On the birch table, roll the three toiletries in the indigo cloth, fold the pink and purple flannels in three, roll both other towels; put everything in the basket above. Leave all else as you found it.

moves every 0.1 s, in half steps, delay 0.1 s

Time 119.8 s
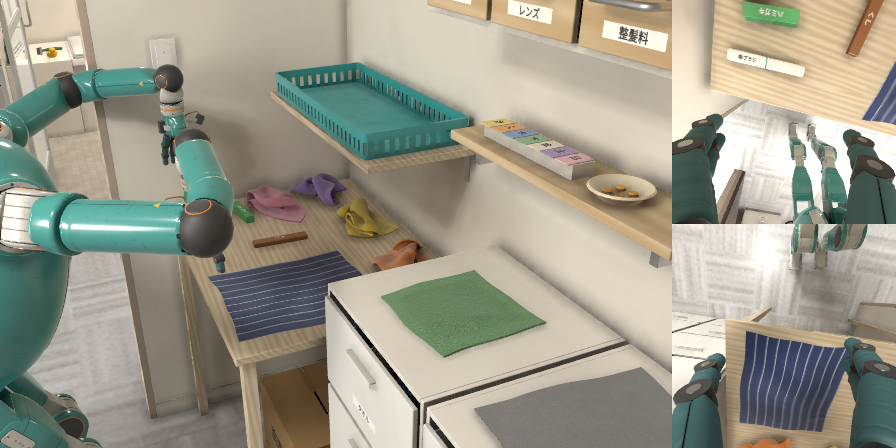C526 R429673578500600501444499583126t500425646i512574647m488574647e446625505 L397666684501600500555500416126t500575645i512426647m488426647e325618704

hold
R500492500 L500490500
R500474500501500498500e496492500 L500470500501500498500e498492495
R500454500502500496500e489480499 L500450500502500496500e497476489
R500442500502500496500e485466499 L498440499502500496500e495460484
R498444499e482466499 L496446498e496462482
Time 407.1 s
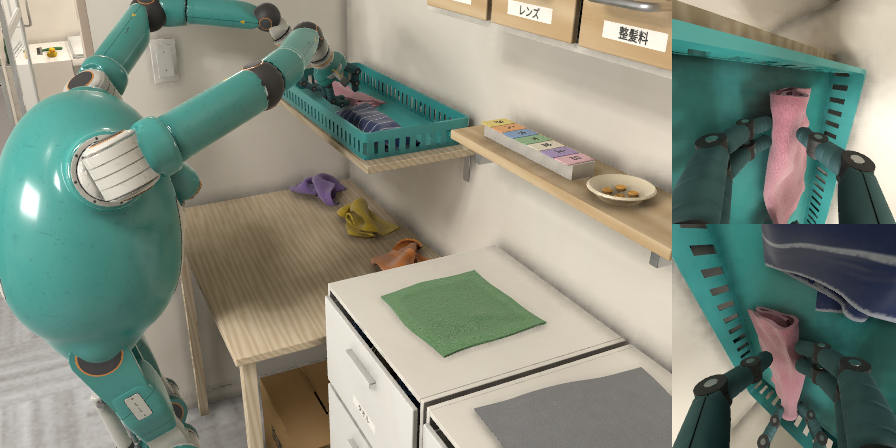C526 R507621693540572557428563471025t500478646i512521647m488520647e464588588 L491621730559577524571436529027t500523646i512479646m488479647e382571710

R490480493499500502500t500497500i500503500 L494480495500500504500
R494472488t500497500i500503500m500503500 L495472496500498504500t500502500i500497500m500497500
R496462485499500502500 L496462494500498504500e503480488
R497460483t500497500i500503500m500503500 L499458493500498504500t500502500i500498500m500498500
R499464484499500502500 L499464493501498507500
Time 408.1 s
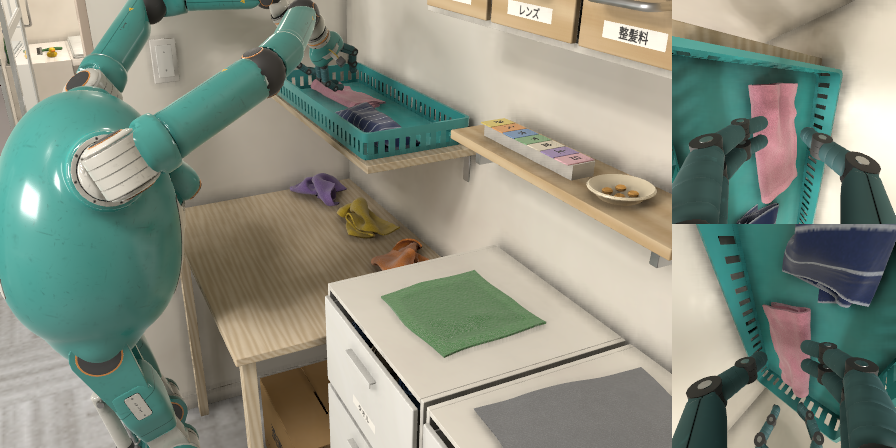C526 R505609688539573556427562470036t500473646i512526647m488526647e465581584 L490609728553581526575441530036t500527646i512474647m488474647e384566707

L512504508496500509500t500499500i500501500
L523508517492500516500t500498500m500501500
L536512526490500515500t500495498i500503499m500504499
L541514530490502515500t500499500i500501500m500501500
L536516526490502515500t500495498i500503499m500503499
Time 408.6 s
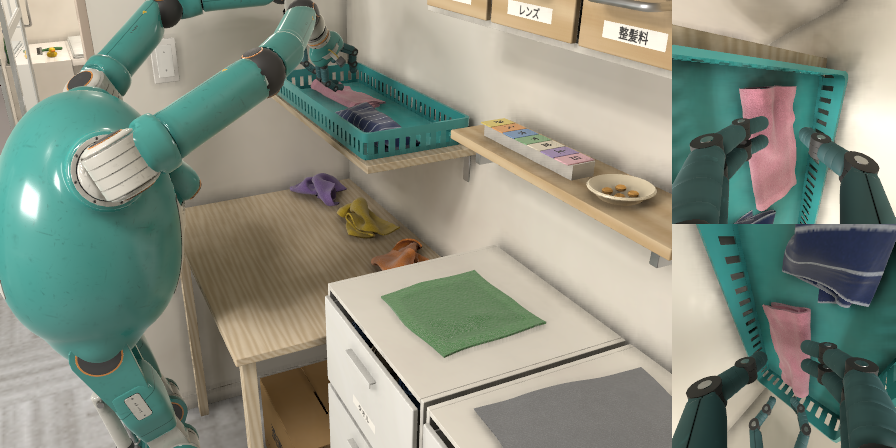C526 R505609688539573556427562470036t500473646i512526647m488526647e465581584 L496612733543588519582453533031t500524645i512476646m488477646e400570702

L528518520491500514500t500500501i500501500m500501500
L514522513494500513500t500496499i500503499m500503499
L503526508498500510500t500502501i500500501m500500501
L498528504497500507500
L496532503497498507500m500499501
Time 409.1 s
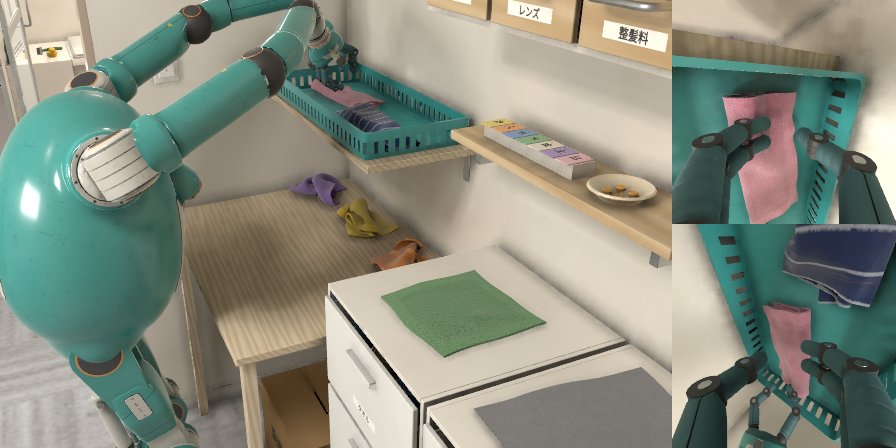C526 R505609688539573556427562470036t500473646i512526647m488526647e465581584 L500618736533593513586464535029t500523645i512477646m488477647e415578696

L496528503498498508500t500501500
L497520501498500508500
L495510497
L487506494499500502500
L481502493i500499500m500499500
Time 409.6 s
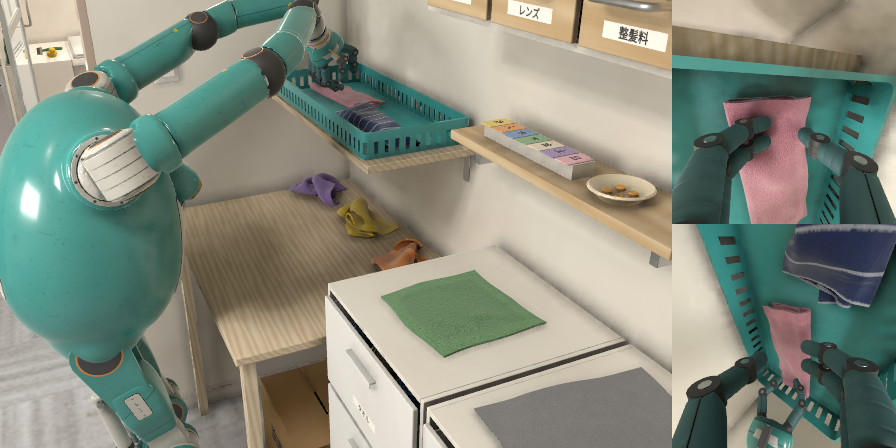C526 R505609688539573556427562470036t500473646i512526647m488526647e465581584 L498623735528595512588469536029t500524645i512478647m488478647e415580696

L477502492m500498500
L477502492i500498500
L477500492m500497500
L482488491502500496500i500497500
L486474491504500491500i500497501m500496501
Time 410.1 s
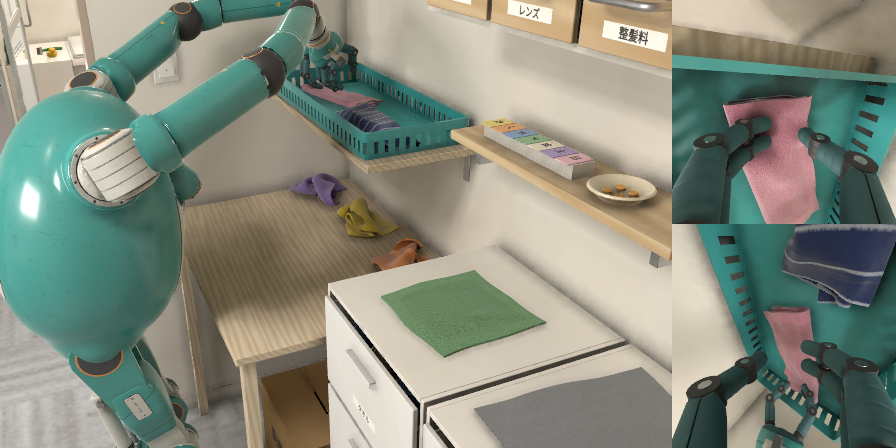C526 R505609688539573556427562470036t500473646i512526647m488526647e465581584 L492622733529595513588468536029t500524645i512478646m488478646e405575702

L487456490503500488500
L490444489503500488500i500500501m500500501
L494450490505500489500i500501500m500501500
L496466494505500489500e472478502
L496482498
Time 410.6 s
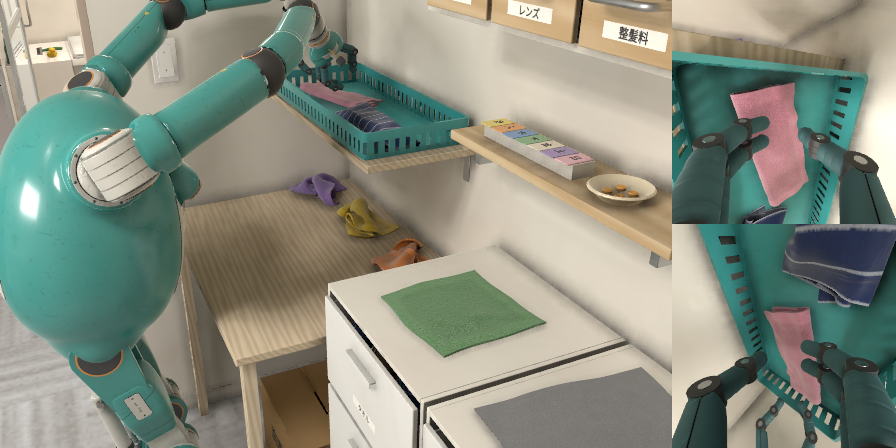C526 R505609688539573556427562470036t500473646i512526647m488526647e465581584 L490610731539590517584457534031t500524645i512477647m488476647e395568703

hold
L500498500
hold
hold
hold
R493490486500500504500t500499500 L500504500496496505500t500501500
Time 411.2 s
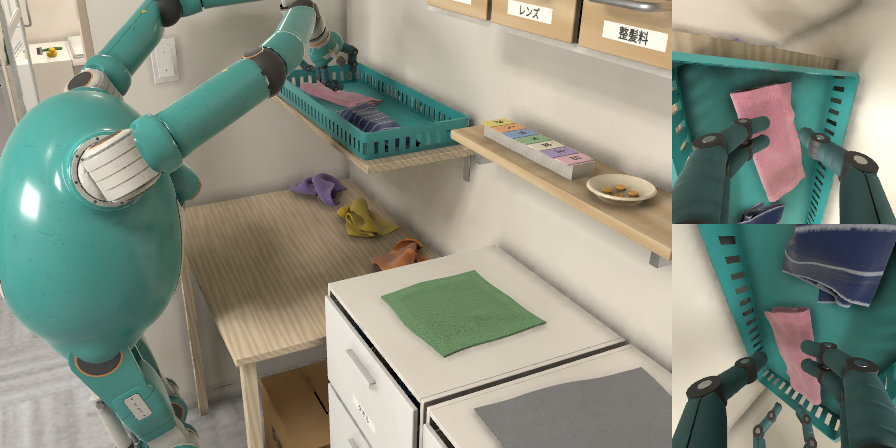C526 R505609688539573556427562470036t500473646i512526647m488526647e465581584 L490609731540590517583457534030t500524645i512477647m488476647e394568704

R486478469498500508500i500501500m500501500 L498506499491492509500i500499500m500499500
R480466449496500509500 L495510497492492512500
R472460433496498509500t500499500i500502500m500502500e526460437 L493512497491492514500t500502500i500498500
R466464426496498509500t500499500 L490514498490492513500t500501500m500499500
R464474421495500511500t500499500 L492516498492492512500t500501500
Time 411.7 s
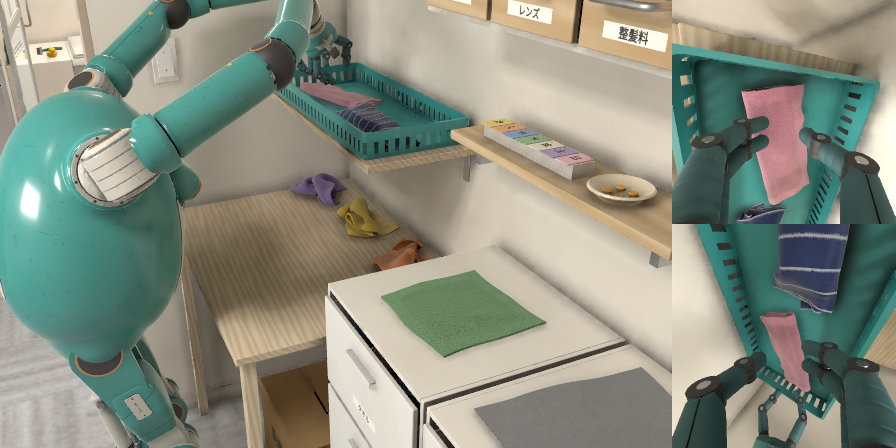C526 R499600673533577555423556468039t500472646i512528647m488528647e472573569 L488612730529595512584469544033t500526645i512475647m488476647e401569701

R467492420493500514500t500499500 L492520498493494510500
R467498420492500516500t500499500 L494516499495494506500m500499500
R464502412490500517500 L491516500497494505500
R460502406490500517500t500499500i500501500m500501500e516488424 L492518498497494507500
R461502404491500518500 L492516498497494507500
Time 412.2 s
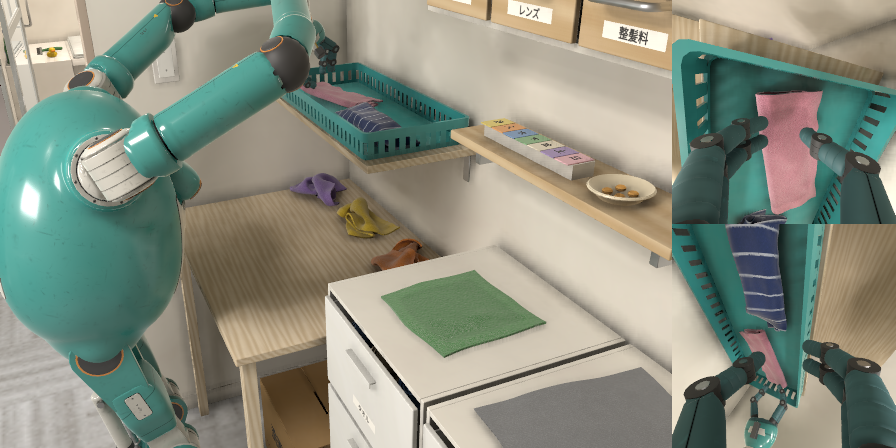C526 R488599649522584549416542465041t500471646i512528647m488528647e478570548 L485617730521597509584478550034t500526645i512475647m488475647e403571700

R463502405491500518500t500499500 L493518497497496507500t500501500
R469504408490502517500 L494518499497496507500
R474504415490502517500t500499500i500501500m500501500 L496514500496494505500
R481504424490500517500e502502444 L497508501496494505500
R487506434491500518500e502504450 L497506501497496505500
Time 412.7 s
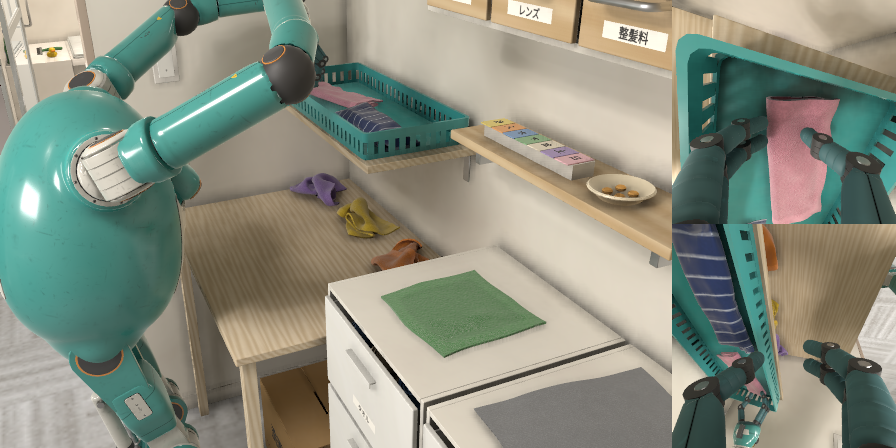C526 R480600625509591542411526463043t500469646i512529647m488529647e481570529 L484621730515599506582484555035t500527646i512475647m488475647e406573700

R495516445498498514500e504516449 L498504499498498504500
R502526450503498512500
R503542451506500512500
R503558453506500510500t500499500
R504572453506498510500
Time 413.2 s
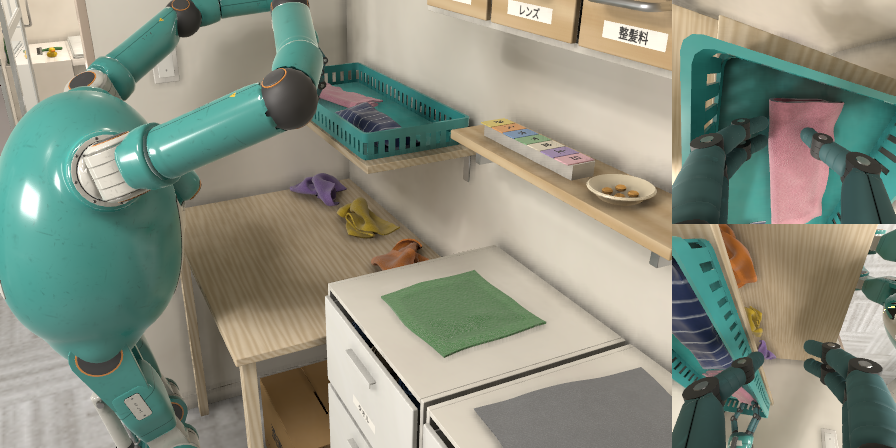C526 R480609610498590544408516463043t500469646i512530647m488530647e482578513 L483622729513599505582486556035t500527646i512475647m488475647e406574700

R504582453506498512500e496548434
R505590456506498512500e491546436
R504594460508498511500e489548439
R503596461506498510500e488550446
R505596462506500510500i500501500m500501500e487548454
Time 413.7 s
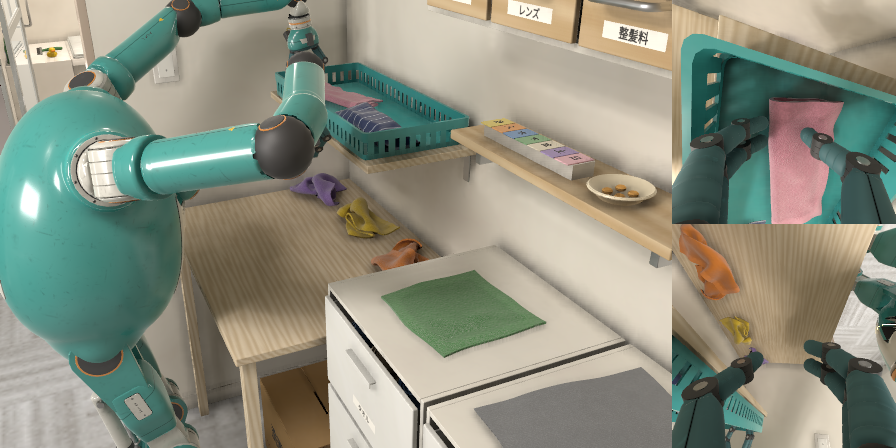C526 R481635598488586549408509463044t500468646i512530647m488530647e480592495 L483622729513599505582486556035t500527646i512475647m488475647e407574700

R506588468506500510500e485540457
R505586471506498510500
R504572478506498510500
R502558481506500510500
R502542486506500510500
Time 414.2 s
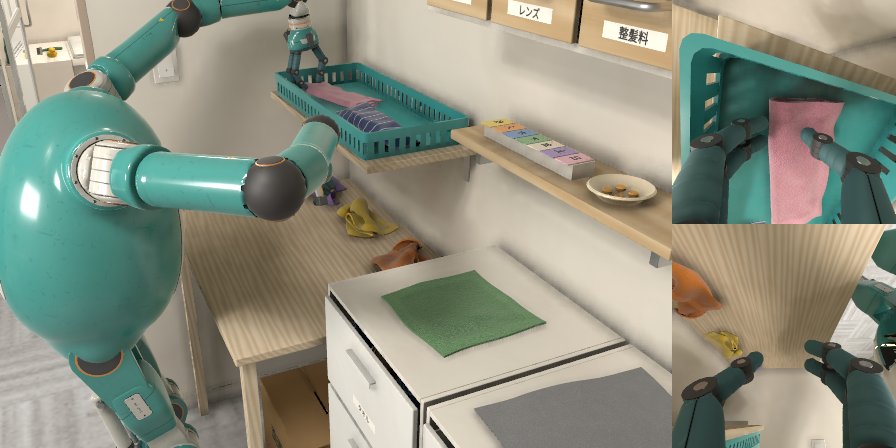C526 R482656591480581555407503462045t500468646i512530647m488530647e476603486 L484622729513599505582486556035t500527646i512475647m488475647e406573700

R502528492506500510500
R502514496
hold
hold
hold
L500506500
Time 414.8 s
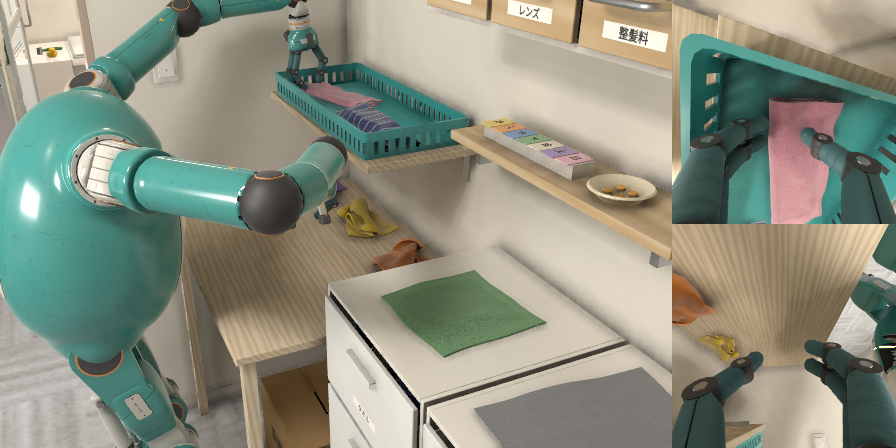C526 R482659590477579557407500462045t500468646i512530647m488530647e475605485 L483622729513599505582486556035t500527646i512475647m488475647e406573700

L500512500
L500518500499500502500
L498520499
L498518499
L499512502
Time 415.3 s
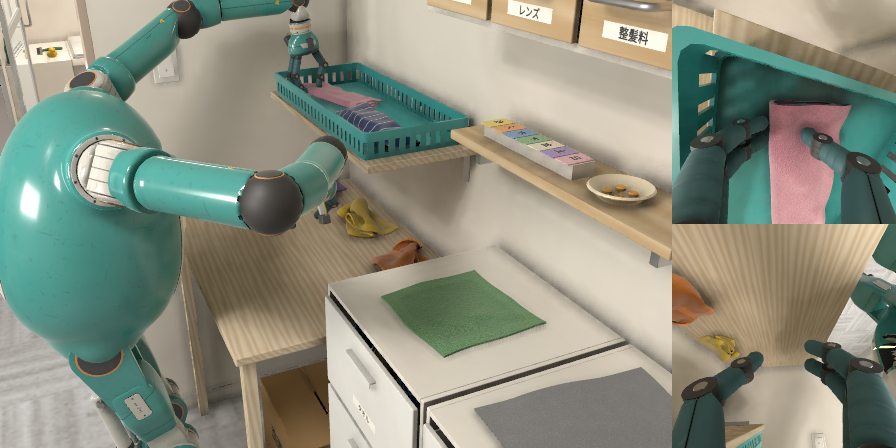C526 R482659590477579557407500462045t500468646i512530647m488530647e475605485 L483626729513599505582487556035t500527645i512475647m488475647e406575701

L499508502
Li500499500
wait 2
Li500499500m500501500
Lt500496499i500503499m500504499
L499506502501500498500t500491498i500507499m500508498
Lt500490498i500508499m500508498
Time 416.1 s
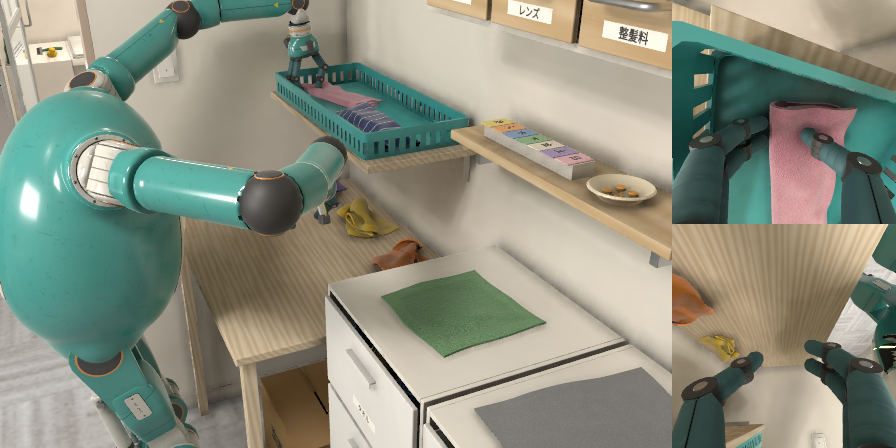C526 R482660590477579557407500462045t500468646i512530647m488530647e475605485 L483626729513599505582486556033t500526645i512476646m488476647e405575701

L499506502t500486496i500510498m500510497
L502506501500498500500t500486496i500510497m500510497
Lt500487496i500510497m500510497
L500506500502500501500
Lt500492497i500508498m500506499
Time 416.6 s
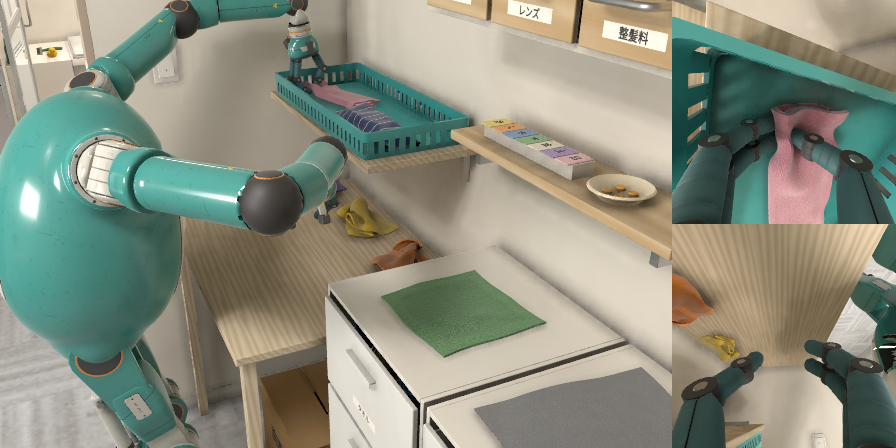C526 R482659590477579557407500462045t500468646i512530647m488530647e475605485 L484627730515599506581484556010t500514642i512485644m488488643e405575702

L499506502501500498500
Lt500492498i500508498
Lt500492498m500505499
Lt500491498i500508498
Lt500491497
Lt500490496i500509497m500506498
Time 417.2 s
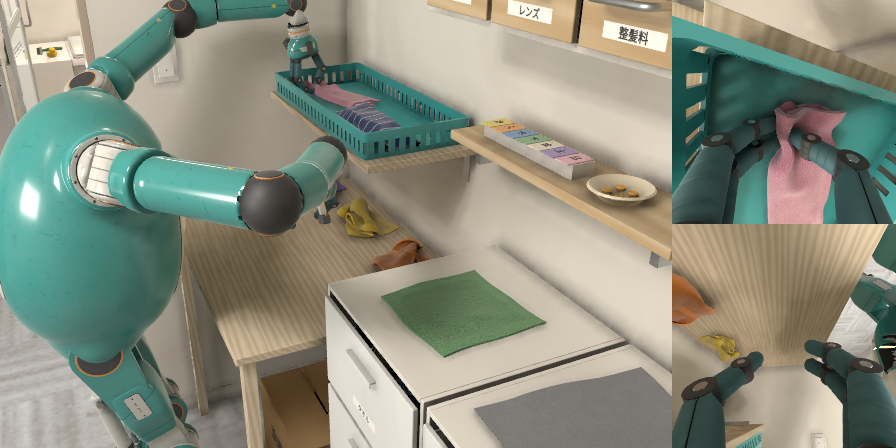C526 R482659590477579557407500462045t500468646i512530647m488530647e475605485 L484627730516598507581483556007t500513643i512487645m488490644e404574702

Li500510497
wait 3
Lm500507498
hold
hold
L500500500501502498500
L499492497503504495500
L502480496503502493500t500489496
L503466493503502493500
L504458491503504493500
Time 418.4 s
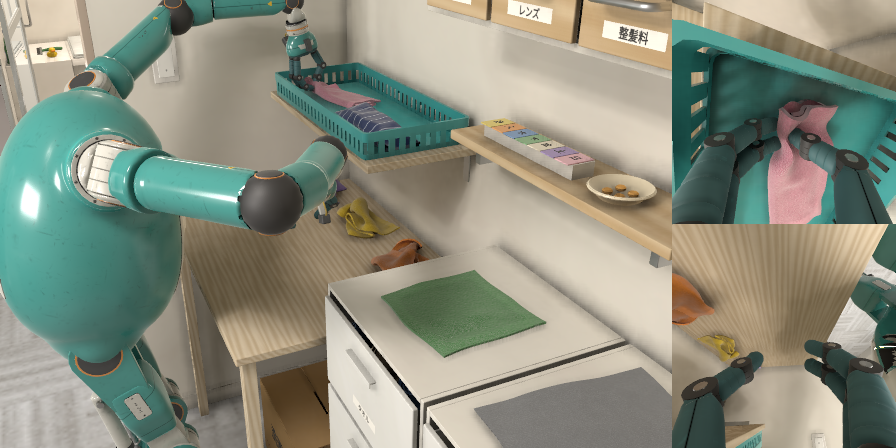C526 R482659590477579557407500462045t500468646i512530647m488530647e475605485 L484622729521597509581477554006t500512643i512488645m488490644e400572703

R500500500 L504458491506504492500i500510497m500507498
L503454488510504489500
L502450486513504486500i500510496
L502444481514506484500t500488495i500510496m500508497
L504440478516506485500e473466492
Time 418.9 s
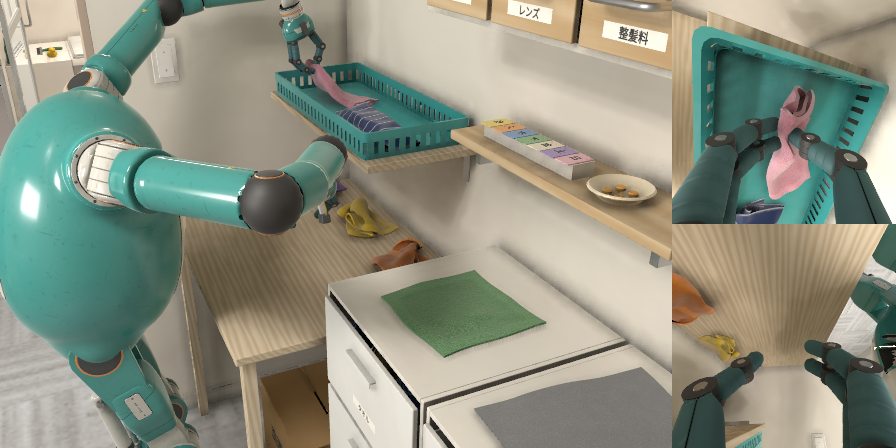C526 R482659590477579557407500462045t500468646i512530647m488530647e475605485 L485608725533593517580463547006t500512644i512488646m488491645e393565703

L503434475516506485500
L502432472516506485500i500510496
L502434472515506487500
L503434470516504485500
L501438470516504485500
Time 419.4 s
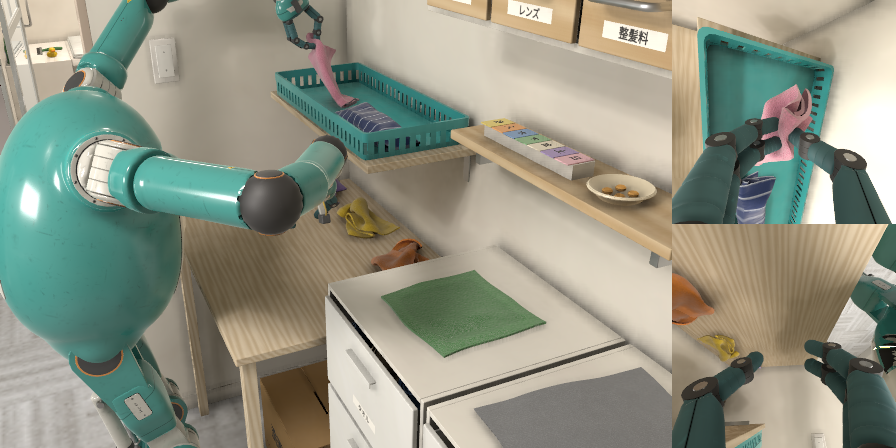C526 R482659590477579557407500462045t500468646i512530647m488530647e475605485 L486589718546584529576446536005t500512644i512488645m488491644e386557700

L499442469515506487500
L498444468514508489500
L495444464513506491500
L489444462513506491500
L485446457512508493500e476478486
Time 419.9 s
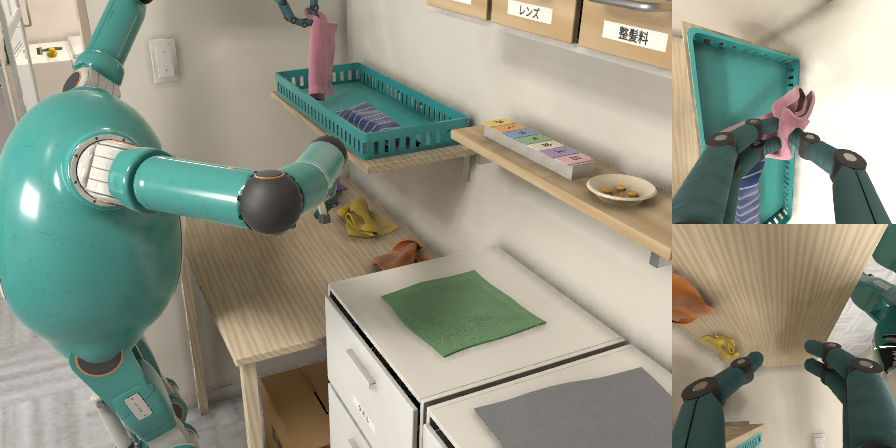C526 R482659590477579557407500462045t500468646i512530647m488530647e475605485 L485573708557574537571434523005t500512644i512489645m488491644e381552697

L479450455512506493500e474476485
L477458451512506493500
L475466450512508493500
L475486450513508495500
L471492449512512503500e489502504
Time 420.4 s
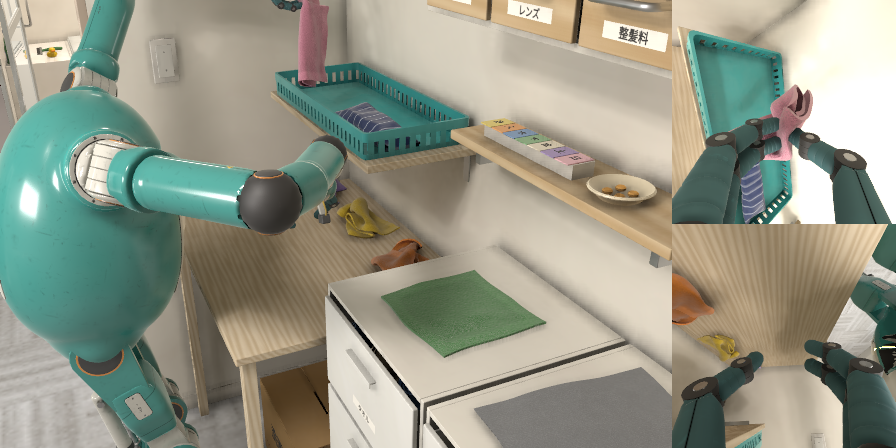C526 R482659590477579557407500462045t500468646i512530647m488530647e475605485 L479563696563566541568428511005t500512644i512489645m488491644e376548695

L465500443508516511500e496504505
L460510439508518515500e496504505
L456508435508518515500e493500501
L455516437508518517500
L459518441508518517500m500508497
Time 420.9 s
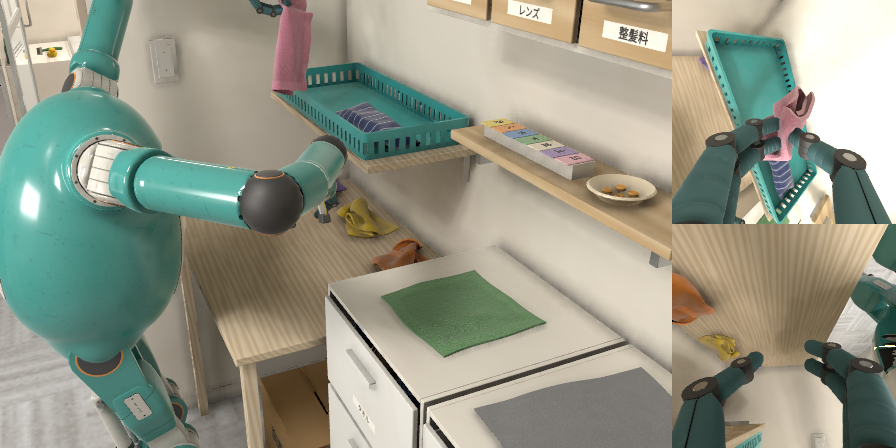C526 R482659590477579557407500462045t500468646i512530647m488530647e476605485 L468565678562570537577436492005t500512644i512489645m488491645e372548696

L466518446508518517500e507500499
L475524455507518519500e517504501
L486530465502518519500e513502500
L494538471498520519500
L496550471497520521500t500488495
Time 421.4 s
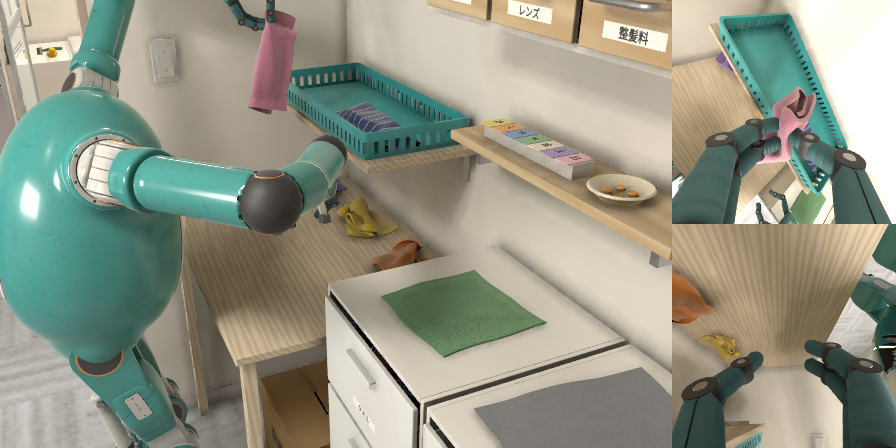C526 R482659590477579557407500462045t500468646i512530647m488530647e475605485 L461573666555578529583451475005t500512644i512489645m488491645e375549696

L495558473496520522500
L497570474496520522500
L497578474497518521500i500510497m500509497
L496584476497518521500e520512505
L497588479495520520500
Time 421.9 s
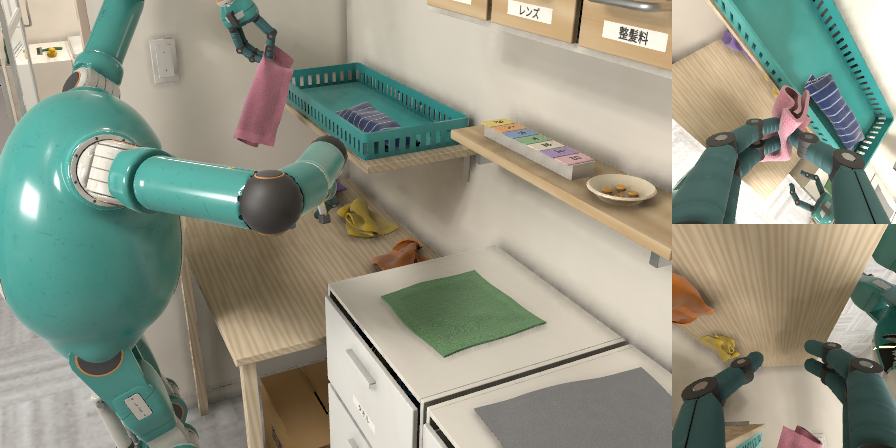C526 R482659590477579557407500462045t500468646i512530647m488530647e476605485 L460593658542589518586467461004t500511644i512490645m488491645e380552697

L497590479495520520500t500488495i500510496
L498590481497518521500
L500590482497518521500m500510496
L500586482497520521500e536522504
L501578485497520521500e538520498
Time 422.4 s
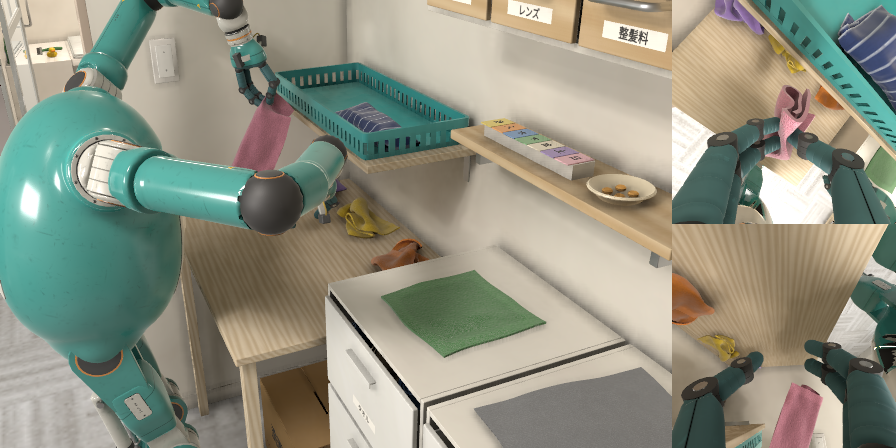C526 R482659590477579557407500462045t500468646i512530647m488530647e476605485 L459616653528596510583481448003t500510644i512490646m488491646e387557699

L500570487495520520500t500488495i500511496e536522499
L501562489495520520500
L502548492497518521500
L503536495497518521500
L502522496496518518500t500488494m500511495
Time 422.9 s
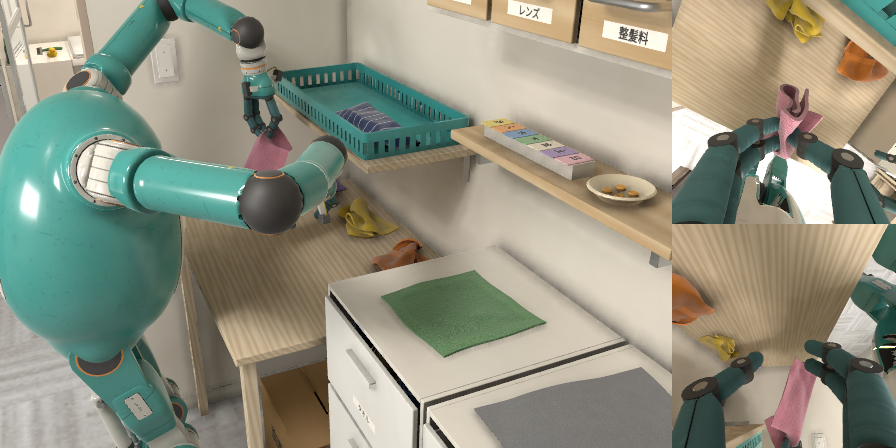C526 R482659590477579557407500462045t500468646i512530647m488530647e475605485 L459634650508600502573496432003t500510644i512489646m488490646e400565699

L501508498498512510500
L500502500
hold
hold
hold
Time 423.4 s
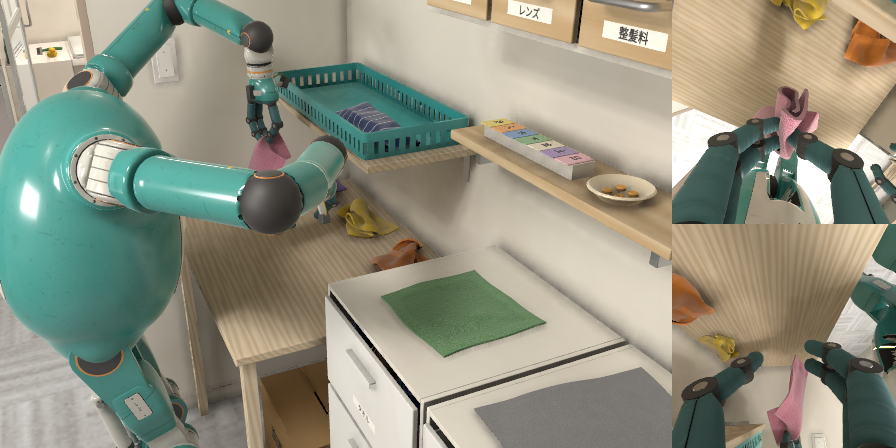C526 R482659590477579557407500462045t500468646i512530647m488530647e475605485 L459635650503600501570498428003t500510644i512489646m488491646e402566698

hold
hold
hold
hold
hold
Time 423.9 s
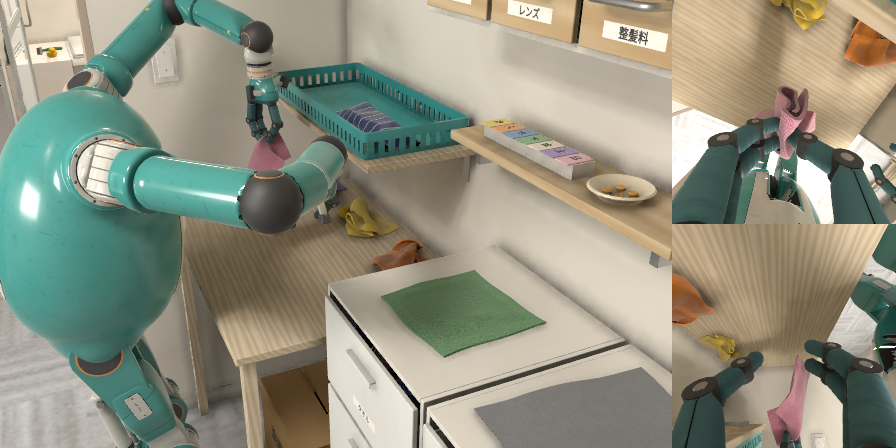C526 R482659590477579557407500462045t500468646i512530647m488530647e475605485 L459635650503600501570498429003t500510644i512489646m488491646e402566698

hold
hold
hold
hold
hold
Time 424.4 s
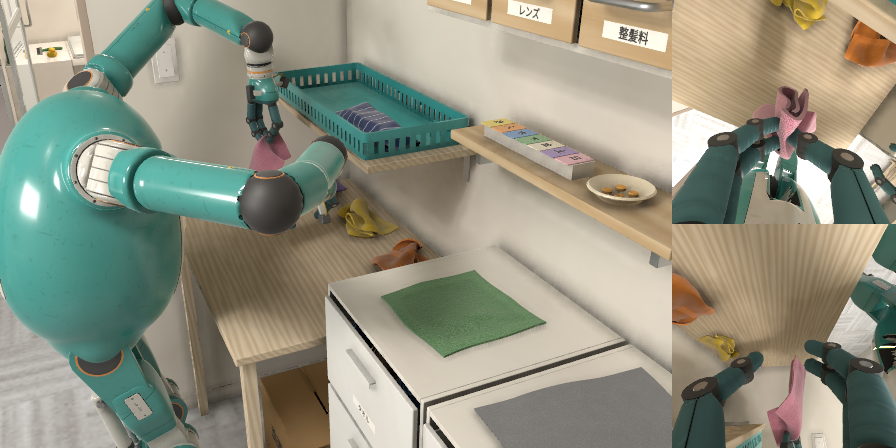C526 R482659590477579557407500462045t500468646i512530647m488530647e475605485 L459635650503600501570498429003t500510644i512489646m488491646e402566698

hold
hold
hold
hold
hold
